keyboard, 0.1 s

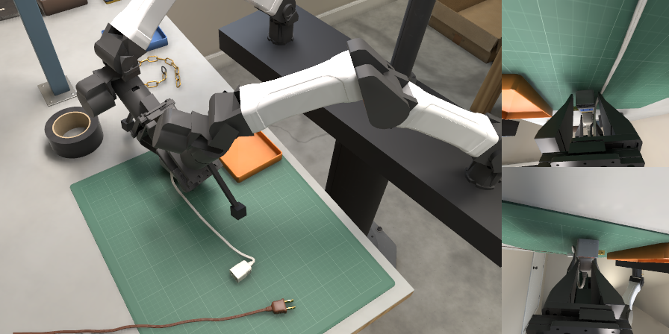R -160 742 637, 60 51 -62, 72 -1 69, 23. L -114 766 589, -42 81 41, -70 0 -71, 44. Camera 783, 1 77 63, 100 -1 0

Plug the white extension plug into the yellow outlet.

R> z23 L> d1
